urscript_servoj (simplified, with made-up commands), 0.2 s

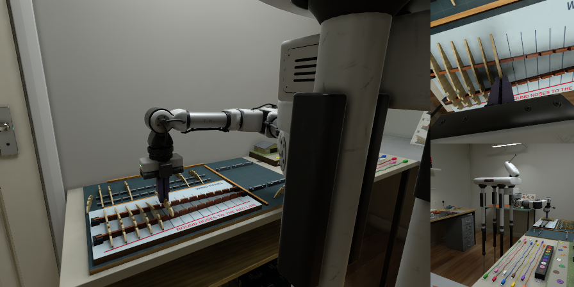R joints 38 91 -85 126 -87 94 -91, 595 164 81, 0 0 -100, -2 -100 0, 3. Torso joints 644. Base. Camera -5 346 388, 84 -49 -24, -51 -86 0
servoj([0.6623, 1.5796, -1.4868, 2.1923, -1.5169, 1.6335, -1.5930])
rq_move(247)
set_torso([0.644])
set_base([0.000, 0.000, 0.0000])

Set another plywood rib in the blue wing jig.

servoj([0.6616, 1.5750, -1.4976, 2.1928, -1.5266, 1.6281, -1.6002])
rq_move(255)
